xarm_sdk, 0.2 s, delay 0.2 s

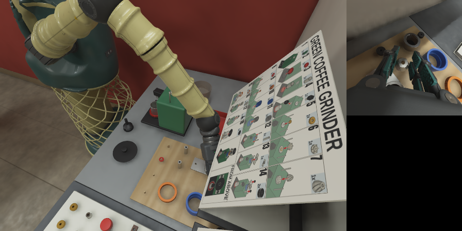R 926 -412 826, 43 -59 -68, -81 -59 0, 35. Camera 879 -715 1491, -26 61 -75, 93 37 -2
arm.set_servo_cartesian([926.2, -411.9, 826.1, -179.6, -47.1, -54.5])
arm.set_gripper_position(263)

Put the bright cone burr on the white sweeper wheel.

arm.set_servo_cartesian([881.3, -366.0, 876.0, -179.4, -47.0, -59.7])
arm.set_gripper_position(177)
